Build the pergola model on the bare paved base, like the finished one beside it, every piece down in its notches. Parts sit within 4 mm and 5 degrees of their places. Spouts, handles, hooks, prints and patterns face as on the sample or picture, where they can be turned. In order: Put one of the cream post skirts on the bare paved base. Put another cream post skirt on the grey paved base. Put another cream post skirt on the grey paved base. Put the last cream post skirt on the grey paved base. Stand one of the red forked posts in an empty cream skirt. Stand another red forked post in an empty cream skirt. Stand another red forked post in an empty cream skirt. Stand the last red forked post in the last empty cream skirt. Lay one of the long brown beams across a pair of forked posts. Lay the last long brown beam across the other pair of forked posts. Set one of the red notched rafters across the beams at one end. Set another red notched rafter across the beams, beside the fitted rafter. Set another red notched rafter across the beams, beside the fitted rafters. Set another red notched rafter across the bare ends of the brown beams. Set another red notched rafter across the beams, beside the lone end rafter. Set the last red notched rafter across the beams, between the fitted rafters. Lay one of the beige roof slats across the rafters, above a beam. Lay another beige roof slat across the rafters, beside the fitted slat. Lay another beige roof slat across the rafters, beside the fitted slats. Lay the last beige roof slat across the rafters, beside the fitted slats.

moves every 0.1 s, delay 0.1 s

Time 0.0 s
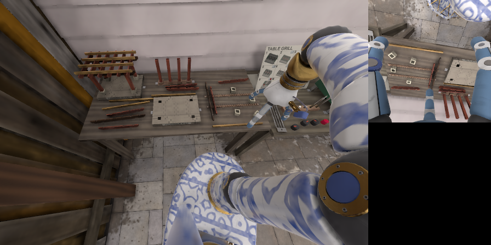C561 R573603316499600499404500528142t500418647i571541647m429541647e539528244

hold
R500497500
R500491500e500491500
R500483500e500482500
R500476500e500477500
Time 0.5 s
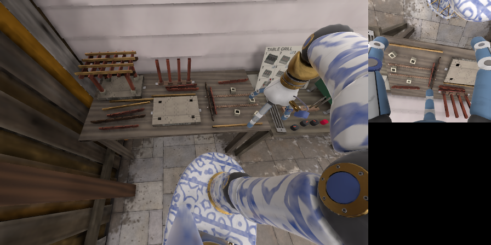C561 R573603316500600499404500528142t500418647i571541647m429541647e540530244

R500472500e500478499
R500474500e500478500
R501478500e500478500
R501480500e500478500
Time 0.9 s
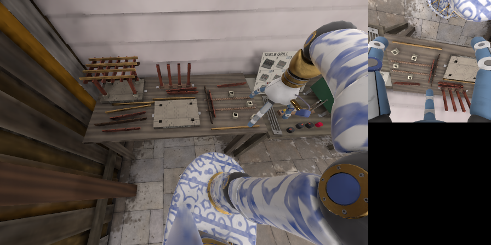C561 R573601316500600499404500528142t500418647i571541647m429541647e539528243

R500483500e500478501
R500491500e500484501
R500497500
hold
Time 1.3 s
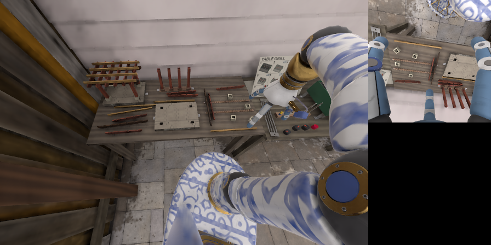C561 R573603316500600499404500528142t500418647i571541647m429541647e539529244

hold
hold
R506505506t500501500i499500500m501500500
R514511513500501500500t500507500i494497500m506497500
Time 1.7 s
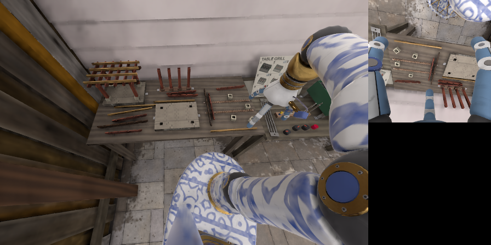C561 R574603316500600499404500528142t500418647i571541647m429541647e539528244

R522522520500503500500t500512500i490494500m510494500
R526532525500505500500t500511500i491494500m509494500
R528538527500507500500t500509499i491495499m509495499
R529541527501508500500t500506500i491495500m509495500
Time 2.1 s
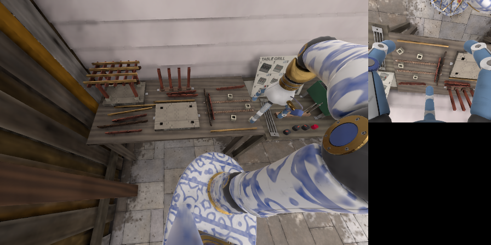C561 R583614325499600498406500533123t500430647i560535647m440535647e546528254

R529542527501509499500t500505500i490495500m510495500
R528543526501509499500t500505500i490494500m510494500
R528544526501509499500t500507500i490494500m510494500
R528544526501509499500t500508500i490494500m510494500
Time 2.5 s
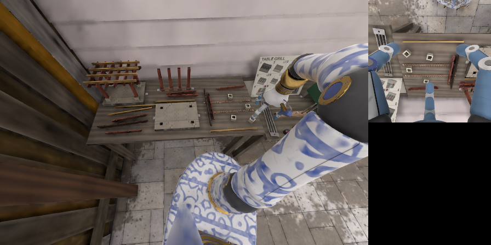C561 R594631336499600498410500544101t500438647i549528647m451528647e557532272

R527545525501509499500t500508500i490494500m510494500
R526545525501509499500t500508500i490494500m510494500
R526545524501509499500t500508500i490494500m510494500
R525546524501509500500t500508500i496497500m504497500
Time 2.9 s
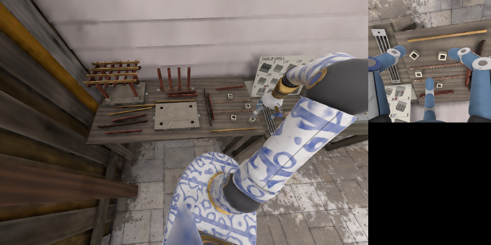C561 R605650347499600498417500555076t500448647i537521647m463521647e568542288

R525547524501509500500t500510500i495497500m505497500
R525547523501509499500t500512500
R524547523501509499500t500501500
R523547522501509499500t500507499i488493497m512493497
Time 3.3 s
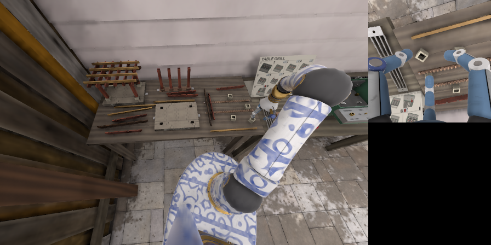C561 R616670356499600498424500565059t500460647i532518647m468518647e578557302

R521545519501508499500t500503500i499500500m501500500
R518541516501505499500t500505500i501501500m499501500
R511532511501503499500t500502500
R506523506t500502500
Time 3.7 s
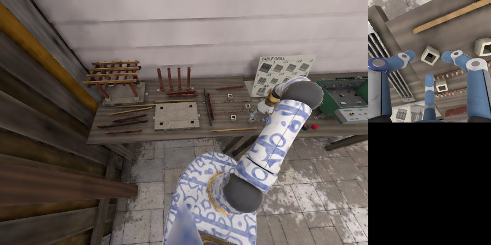C561 R624688364499600498431501572053t500464647i529517646m471517646e586575312

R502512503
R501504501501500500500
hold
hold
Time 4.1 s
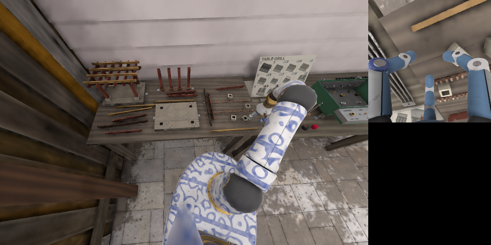C561 R625693365499600499431500573053t500465647i530517646m470517646e587580313

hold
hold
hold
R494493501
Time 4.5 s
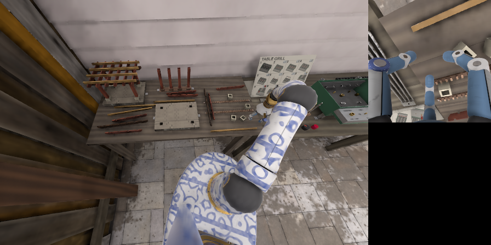C561 R625692365499600499431500573053t500465647i530517646m470517646e587580313

R487487502t500504499i495497499m505497499
R475485505500503500500t500501500i499499500m501499500
R466488508500506500500t500503499i496498499m504498499
R464494508500508500500t500499501i501501501m499501501
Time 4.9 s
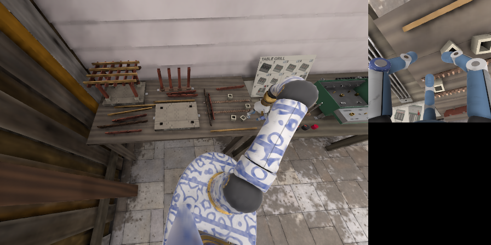C561 R619688366500600499432500574048t500467646i528516646m472516646e584576313

R470501504500508500500
R481508501500506500500
R491512501499503501500
R497509501
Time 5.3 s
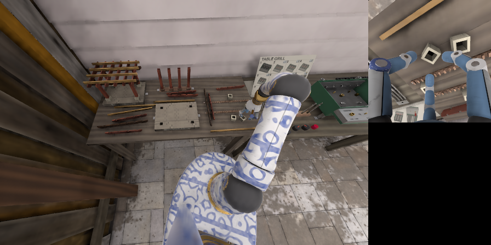C561 R607688368500600500440500580050t500466647i528517647m472517647e576572315

R499504500500501500500
hold
R500499500
hold
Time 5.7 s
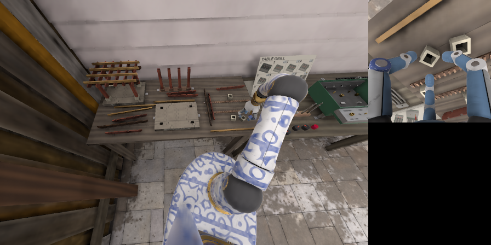C561 R606691368500600499442501581050t500466647i528517647m472517647e576574316

hold
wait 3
R500508500
R500517500500499500500
R500520500
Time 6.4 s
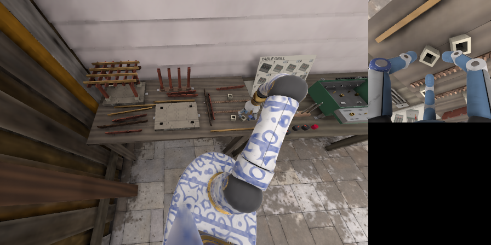C561 R606692368500600499442501581050t500466647i528517647m472517647e577574317

R500516499
R500509499
R500503500
hold
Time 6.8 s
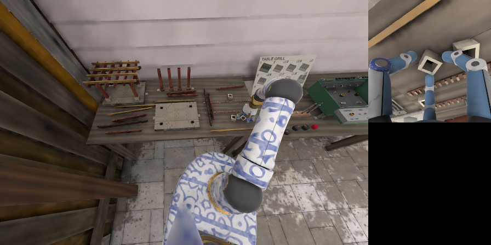C561 R606698368500600499441501581050t500466647i528517647m472517647e578579318

hold
Rt500506500i495497500m505497500
hold
Rt500506500i495497500m505497500
Rt500506500i495497500m505497500
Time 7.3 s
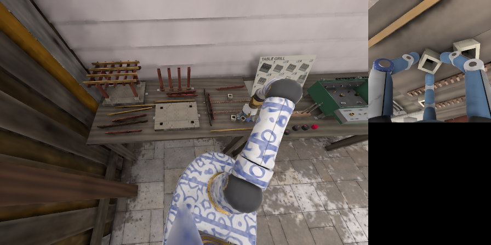C561 R606698368500600499441501581041t500472647i525515647m475515647e578579318

Rt500506500i499499500m501499500
Rt500506499i499500499m501500499
Rt500502499i496498498m504498498
Rt500504498i491495497m509495497
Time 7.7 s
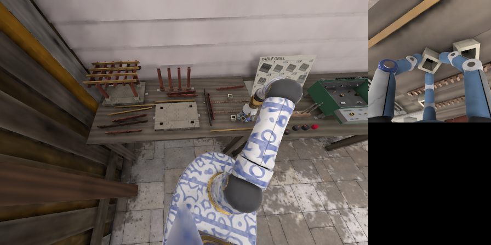C561 R606698368500600499441501581037t500477647i524514647m475514647e578579318

R500496500m509495497
R499487500
R492479499500499500500i492498498m508497498e491483495
R481473498500496501500e485476493
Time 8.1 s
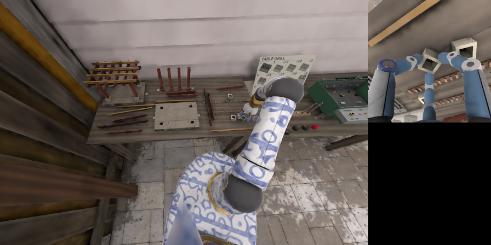C561 R606696368500600499441501581034t500477647i523512647m477513647e577577318

R468473497500491501500
R457478495500486500500
R449483495500483500500
R446487495500482500500
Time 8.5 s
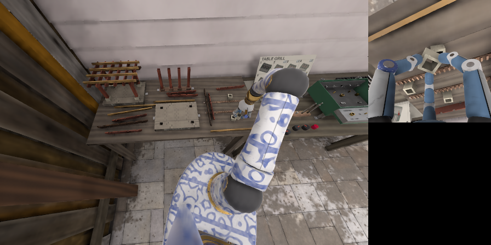C561 R591685366499600500430500571035t500477646i523513647m476513647e570566314

R446489494500481500500
R446491494499481500500
R446493494499482500500
R445495494499482500500
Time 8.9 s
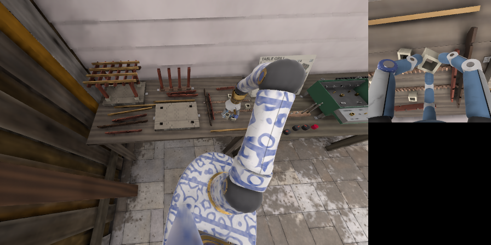C561 R569681364500600499413501550035t500477646i523513647m476513647e559558311

R445496494500481500500
R445497495500481501500
R446499494500482501500
R445501494499482500500
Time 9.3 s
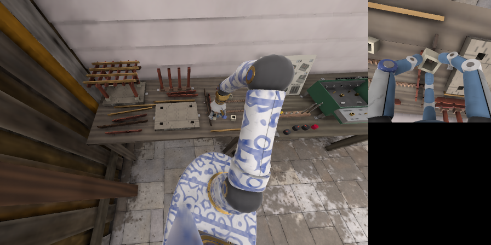C561 R546679361500600499403500525035t500477646i523513647m476513647e549554310

R446503494499482500500
R447505495500484500500
R454507495500488501500m509498497e475505503
R461509496500493501500
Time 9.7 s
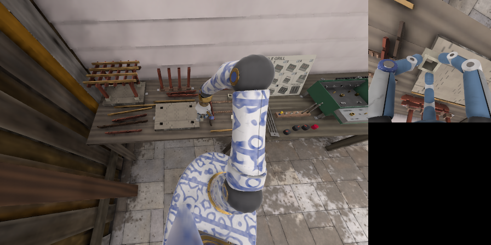C561 R524681359501600499400501500035t500477646i523513647m476513647e539555310

R472511497500497501500
R485513498
R494511499
R498505500
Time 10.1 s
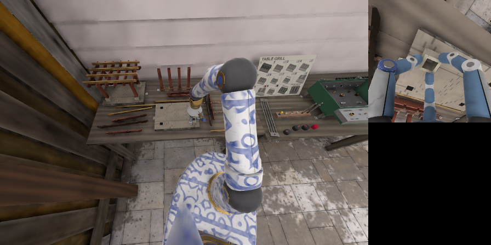C561 R514686357500600499400500496035t500477646i523513647m477513647e531558312

hold
hold
hold
R501502502
R501504504500500501500
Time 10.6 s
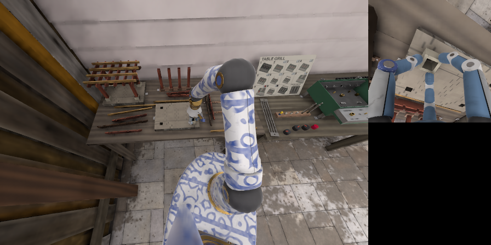C561 R513687357500600499400500496035t500477646i523513647m477513647e531559313

R501506503500501502500
R501506502
R500507500
R499506500i491498497
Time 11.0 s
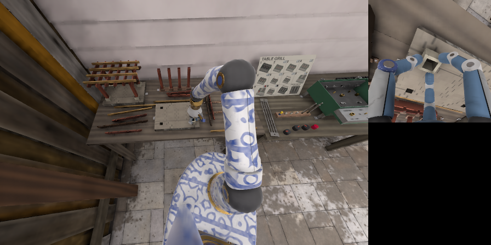C561 R514689358498600499400498497035t500477646i523513647m477513647e532561314

R500504500
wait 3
Rt500501500i496499499m504498499
Rt500499500i499500500m500500501
Ri501500500m499501500
Rt500498500i501501500m499501500
Rt500498500i502501500m498501499
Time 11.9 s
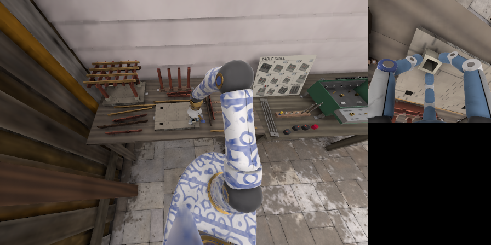C561 R514691359498600499400498497037t500477646i524513647m475514648e532562315

Rt500497500i502502500m498502500
Rt500491500i506504499m494504499
Ri504503499m496503499
hold
hold
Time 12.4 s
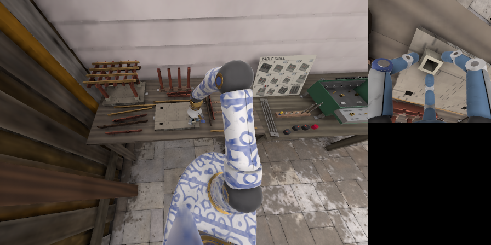C561 R514691359498600499400498497050t500469646i529517647m471517647e532562315

R500494500t500499500
R500485500m500499500
R507481500
R520484502
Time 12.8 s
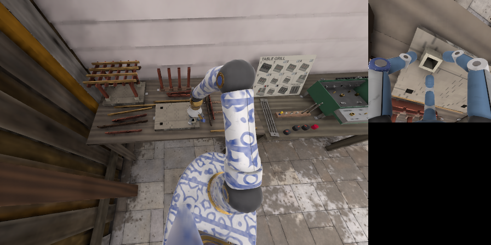C561 R514689358498600499400498497052t500467646i529517646m470518646e532560314

R535490505500501500500
R547495507500503500500
R555498506500504499500
R557499506500504499500
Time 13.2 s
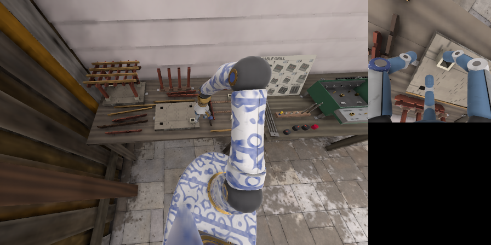C561 R526683360498600499400498499052t500466646i529517646m470517646e541557312

R557499507500504499500
R557500507500504499500
R557500507500504499500
R557499506500504499500
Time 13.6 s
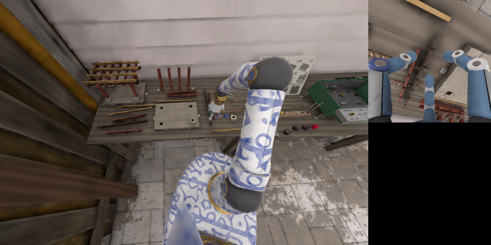C561 R550683363499600499400499505052t500466646i529517646m470517646e553558312

R558499506500505499500
R557500507500505499500
R554504507500504499500
R547511506500503499500e519516505
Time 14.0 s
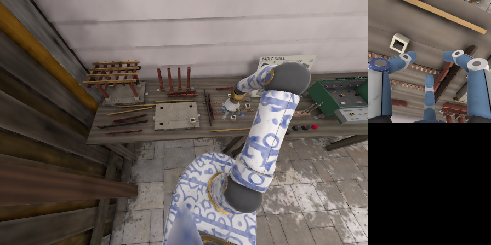C561 R571683366499600499401500510052t500466646i529517646m470517646e566561312

R534516504501502499500
R517518503501501499500
R507515501
hold
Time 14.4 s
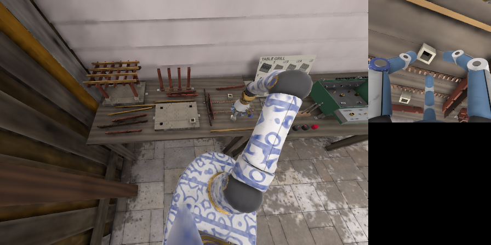C561 R589689368500600499401500514052t500466646i529517646m470517646e573568314

hold
hold
hold
R501506501
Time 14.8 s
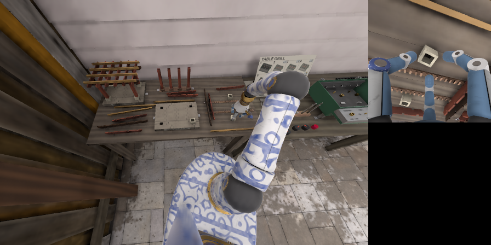C561 R589691368501600499401501514052t500466646i529517646m470517646e573569315

R503511501
R503516501
R501517501
R499516500
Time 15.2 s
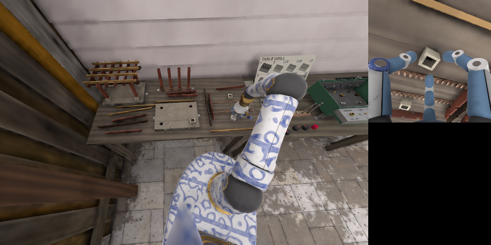C561 R590695369500600499401501514052t500466646i529517646m470517646e574572316

R499512500
R500506499
hold
hold
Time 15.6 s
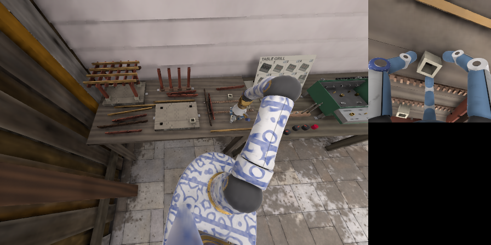C561 R590700369500600499401501514052t500466646i529517646m470517646e575576318

R500500500
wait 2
Rt500505500i496498500m504498500
hold
Rt500505500i496498500
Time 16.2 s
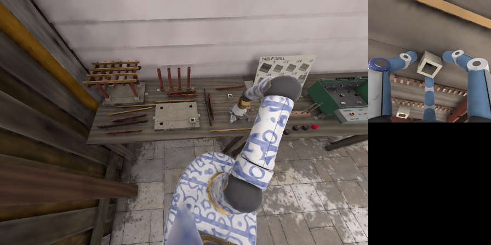C561 R590700369501600499401501514051t500467646i529517646m471516646e575576318

Rt500505500i496497500m504498500
Rt500505500i496497500
Rt500505500i496498500m504498500
Rt500505500i500501500m500501500
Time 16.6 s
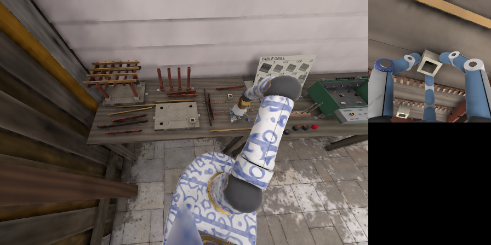C561 R590700369501600499401501514039t500474646i524514647m475514646e575576318

Rt500501500i498499500m502500500
Rt500503498i493496497m506497498
Rt500501499i494496498m506496498
R500495500i495498498m505497498
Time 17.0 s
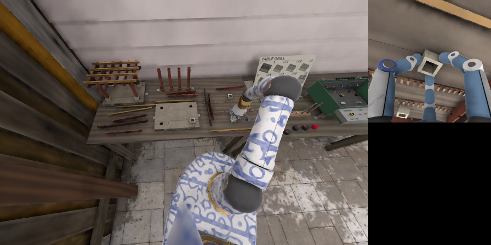C561 R590700369501600499401501514037t500477646i523513647m476514647e575576318

R499487500i496499499
R493479499
R483474498t500502499m504499499
R471473497
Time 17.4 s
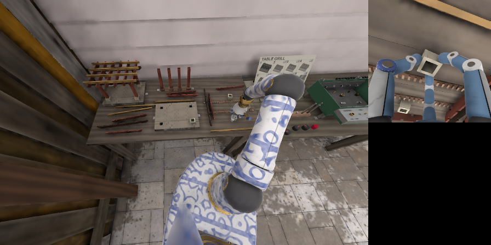C561 R589696368501600499401501514036t500476646i523513646m476513646e573572317

R459476495499499500500
R451480494499498501500
R448483494500497501500t500502499i495498498m505498498
R449486494t500503499i494498498m506497498
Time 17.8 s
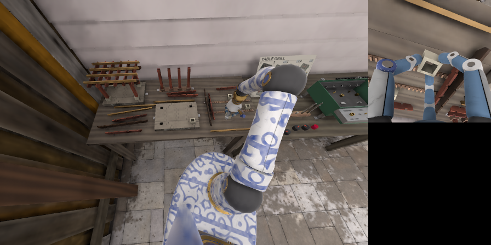C561 R576686367501600499401501513036t500476646i523513646m476514646e564562313

R448488495499498500500
R447489495499498500500m506498498
R447490495500498501500
R448491494500497501500
